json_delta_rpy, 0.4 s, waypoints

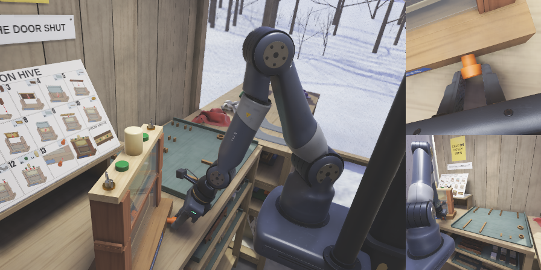R 392 202 26, 47 17 -86, 33 -94 -1, 25. Base. Camera 80 783 639, 36 -83 -43, -89 -44 9

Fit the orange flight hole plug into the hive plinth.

{"arm": {"position": {"x": 13.2, "y": 4.7, "z": -0.2}, "rotation": {"roll": 0.0, "pitch": 0.0, "yaw": 0.1}, "grip": 0.00}}
